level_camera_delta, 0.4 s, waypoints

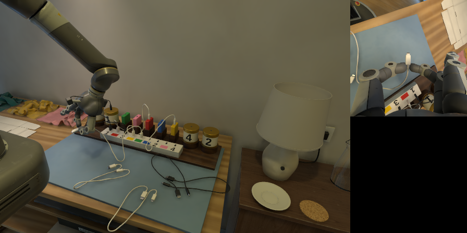R -382 460 783, -49 87 0, -61 -34 72, 5, tips 0 -17 159, 30 102 174, 0 12 161, -30 95 176. Base. Camera 627, 2 45 89, 100 -4 0

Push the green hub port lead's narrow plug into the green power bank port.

R509469522518472496495t500509494i500505496m500486492r500501499
